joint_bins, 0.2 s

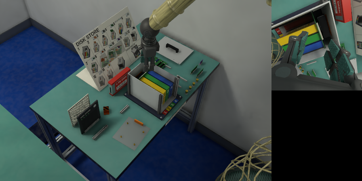R joints 139 4 -9 104 -1 -34 -27, 741 -351 214, 2 -6 -100, 32 -95 7, 50. Torso joints 695. Base. Camera 699 627 1187, 6 -63 -77, -99 -10 0

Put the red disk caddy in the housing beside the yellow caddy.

120 144 136 105 111 115 96 114 128 128 128 128
